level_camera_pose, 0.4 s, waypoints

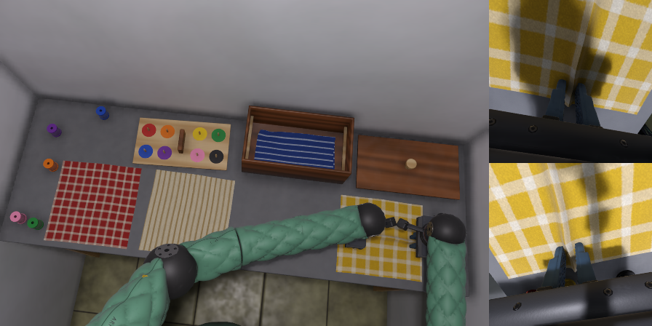R 508 1275 159, 0 100 0, 13 0 99, 15. L 314 1275 186, 0 100 0, -13 0 -99, 15. Camera 1288, 1 95 30, 100 -1 0
R627819290500600500513500599015 L579819297500600500487500401015

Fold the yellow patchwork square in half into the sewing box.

R627819290500600500514500599002 L579819296500600500487500401003
